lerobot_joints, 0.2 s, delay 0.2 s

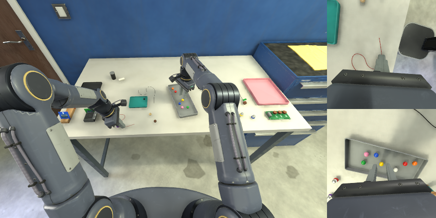R joints -15 69 -14 35 -4 81 67, 664 -97 56, -2 4 -100, 83 56 0, 26. L joints -3 33 -18 103 10 42 81, 466 229 17, 5 -29 -96, -98 -18 1, 0. Torso joints 493. Camera 51 3 653, 64 1 -76, 2 -100 0
{"right_j1.pos": -15.3, "right_j2.pos": 69.3, "right_j3.pos": -14.4, "right_j4.pos": 34.7, "right_j5.pos": -4.2, "right_j6.pos": 80.9, "right_j7.pos": 66.5, "right_grip.pos": 24, "left_j1.pos": -2.9, "left_j2.pos": 33.1, "left_j3.pos": -17.7, "left_j4.pos": 102.9, "left_j5.pos": 10.3, "left_j6.pos": 42.3, "left_j7.pos": 80.6, "left_grip.pos": 0, "t1.pos": 493.2}

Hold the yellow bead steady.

{"right_j1.pos": -11.0, "right_j2.pos": 73.3, "right_j3.pos": -12.0, "right_j4.pos": 29.3, "right_j5.pos": -1.6, "right_j6.pos": 83.5, "right_j7.pos": 63.4, "right_grip.pos": 24, "left_j1.pos": 4.0, "left_j2.pos": 35.7, "left_j3.pos": -13.2, "left_j4.pos": 95.5, "left_j5.pos": 14.1, "left_j6.pos": 55.0, "left_j7.pos": 72.7, "left_grip.pos": 0, "t1.pos": 493.3}
